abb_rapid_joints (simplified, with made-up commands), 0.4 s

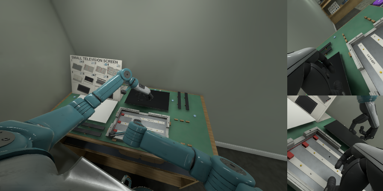R joints 51 -13 -87 86 11 -83 81, 353 202 68, -4 14 -99, 97 26 0, 13, tips 18 27 107, 17 67 108, 7 43 69. L joints 47 31 -28 72 74 -76 -53, 555 231 95, 2 -5 -100, -42 91 -5, 11, tips 18 -28 106, 18 -66 108, 6 -43 74. Torso joints 357. Base. Head 25 44. Camera 126 35 598, 65 31 -69, 43 -90 0
T_ROB_R: MoveAbsJ [51.3,-12.7,-86.7,85.8,10.9,-83.4,81.4], v10, fine, tool0;
T_ROB_R: g_MoveTo 12.6;
T_ROB_R: Set_thumb [17.7,27.3,106.7];
T_ROB_R: Set_index [17.2,66.6,108.1];
T_ROB_R: Set_middle [6.6,43.1,69.1];
T_ROB_L: MoveAbsJ [46.7,31.2,-28.2,71.7,73.6,-75.8,-53.3], v10, fine, tool0;
T_ROB_L: g_MoveTo 11.4;
T_ROB_L: Set_thumb [17.5,-28.1,106.1];
T_ROB_L: Set_index [17.6,-65.6,107.6];
T_ROB_L: Set_middle [6.2,-43.4,74.2];
Set_torso [357.1];
Set_base [0.0,0.0,0.0];
Set_head [25.5,43.7];

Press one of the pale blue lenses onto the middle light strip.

T_ROB_R: MoveAbsJ [53.3,-12.9,-86.9,87.0,13.0,-84.8,82.1], v30, fine, tool0;
T_ROB_R: g_MoveTo 12.7;
T_ROB_R: Set_thumb [17.6,27.4,106.7];
T_ROB_R: Set_index [17.0,66.9,108.1];
T_ROB_R: Set_middle [6.6,43.1,74.1];
T_ROB_L: MoveAbsJ [46.6,31.2,-28.1,71.7,73.7,-75.6,-53.6], v10, fine, tool0;
T_ROB_L: g_MoveTo 11.3;
T_ROB_L: Set_thumb [17.5,-28.0,106.2];
T_ROB_L: Set_index [17.2,-65.1,107.7];
T_ROB_L: Set_middle [6.2,-43.5,74.3];
